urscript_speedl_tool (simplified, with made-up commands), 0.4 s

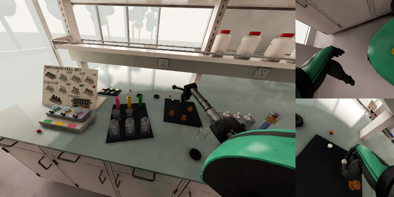R 309 465 677, 0 100 1, 33 -1 95, 5, tips 18 32 106, 18 61 108, 6 44 67, -10 40 60, -21 40 54. L -312 925 -182, -7 98 -20, 47 -14 -87, 96, tips 15 12 123, 21 -106 124, 4 -106 125, -13 -107 122, -28 -104 102. Base. Head -32 28. Camera 1343, 3 54 84, 100 -5 0

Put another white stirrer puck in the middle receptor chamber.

right: speedl(in_tool([0.063, -0.089, -0.144, 0.02, -0.01, 0.38]), a=5)
right: rq_move(255)
right: set_thumb([0.000, 0.000, 0.000])
right: set_index([0.000, 0.000, 0.000])
right: set_middle([0.000, 0.000, -0.005])
right: set_ring([0.000, 0.002, -0.004])
right: set_little([-0.001, 0.002, -0.003])
left: speedl(in_tool([0.000, 0.000, 0.000, 0.00, 0.00, 0.00]), a=5)
left: rq_move(0)
left: set_thumb([0.000, 0.000, 0.000])
left: set_index([0.000, 0.000, 0.000])
left: set_middle([0.000, 0.000, 0.000])
left: set_ring([0.000, 0.000, 0.000])
left: set_little([0.000, 0.000, 0.000])
set_base([0.000, 0.000, 0.000])
set_head([0.00, 0.00])
